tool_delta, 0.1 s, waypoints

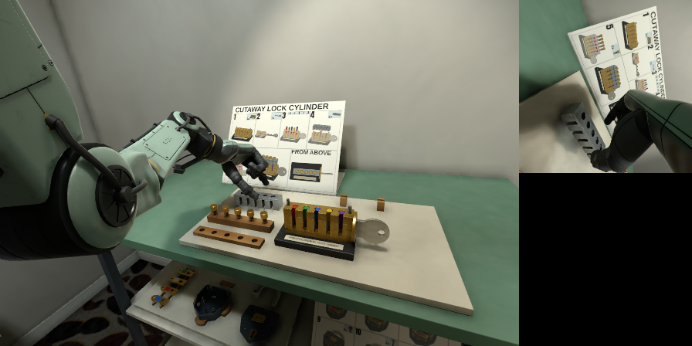R -30 284 623, 55 82 -17, 40 -7 92, 37, tips 19 18 149, 20 95 150, 8 53 90, -13 49 79. Camera 358, -4 36 93, 100 10 0

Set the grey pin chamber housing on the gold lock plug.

R504499504499500501496t500504500i500496500m500500500r500500500
